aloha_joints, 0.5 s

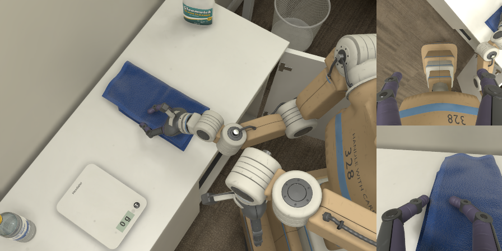R joints 17 -3 -8 89 50 -41 81, 547 -390 755, 71 -47 -53, -59 -81 -6, 35, tips 0 -26 146, 0 25 147. L joints 156 -19 -144 67 4 84 -46, 361 -8 1111, -7 0 -100, 0 -100 0, 126, tips 0 75 146, 0 -74 147. Torso joints 413. Camera 490 146 1996, -5 -37 -93, -98 20 -3
[2.731, -0.323, -2.506, 1.163, 0.073, 1.474, -0.795, 1.00, 0.000, 0.075, 0.146, 0.000, -0.074, 0.147, 0.300, -0.053, -0.144, 1.557, 0.877, -0.712, 1.417, 0.27, 0.000, -0.026, 0.146, 0.000, 0.025, 0.147, 0.413]

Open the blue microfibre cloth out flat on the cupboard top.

[2.731, -0.323, -2.506, 1.163, 0.073, 1.474, -0.795, 1.00, 0.000, 0.075, 0.146, 0.000, -0.074, 0.147, 0.295, -0.055, -0.139, 1.538, 0.858, -0.693, 1.439, 0.29, 0.000, -0.027, 0.146, 0.000, 0.026, 0.147, 0.413]
